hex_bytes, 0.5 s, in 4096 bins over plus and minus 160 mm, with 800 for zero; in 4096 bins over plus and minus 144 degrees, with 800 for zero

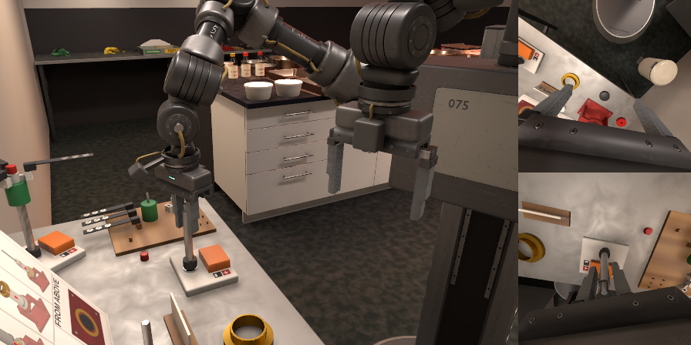R -143 398 688, 0 100 0, -77 0 64, 26. L 156 242 492, 0 100 0, 76 0 -65, 110. Base. Camera 522, 0 39 92, 100 0 0

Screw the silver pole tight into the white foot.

7FF8007FF7FB8014AFC36800800800800800800000800800800
